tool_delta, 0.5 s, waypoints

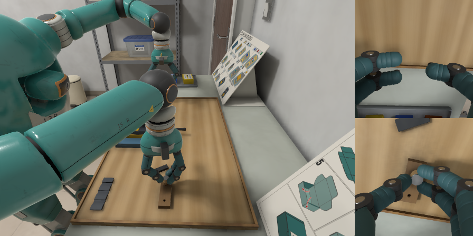R -38 376 322, 0 100 1, 97 0 24, 6, tips 0 -11 146, 12 12 147, -12 11 147. L -63 314 777, 0 100 0, -100 0 3, 25, tips 0 21 129, 12 -20 131, -12 -20 130. Base. Camera 430, -1 54 84, 100 2 0

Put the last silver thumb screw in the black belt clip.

R514499461500499470494t500506498i500497499m500495498 L500500500500500500501t500500500i500500500m500500500
